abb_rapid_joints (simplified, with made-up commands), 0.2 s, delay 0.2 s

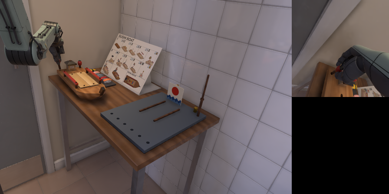R joints -76 16 83 5 -54 -19, 211 628 958, 14 14 -98, -1 99 14, 19, tips 19 36 149, 31 74 150, 8 74 150, -13 51 70. Torso joints 820. Base. Camera 230 -644 1372, 38 80 -46, 92 -37 10
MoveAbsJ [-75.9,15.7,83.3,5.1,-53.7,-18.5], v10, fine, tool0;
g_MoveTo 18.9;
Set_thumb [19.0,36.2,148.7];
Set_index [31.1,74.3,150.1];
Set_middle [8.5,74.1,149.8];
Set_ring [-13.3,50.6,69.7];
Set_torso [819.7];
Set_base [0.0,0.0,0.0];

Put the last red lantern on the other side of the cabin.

MoveAbsJ [-75.8,15.8,81.7,5.3,-52.1,-18.8], v40, fine, tool0;
g_MoveTo 4.4;
Set_thumb [20.2,43.3,146.9];
Set_index [30.2,69.6,149.2];
Set_middle [8.3,71.9,148.9];
Set_ring [-13.3,50.8,70.4];
Set_base [0.1,0.0,0.0];
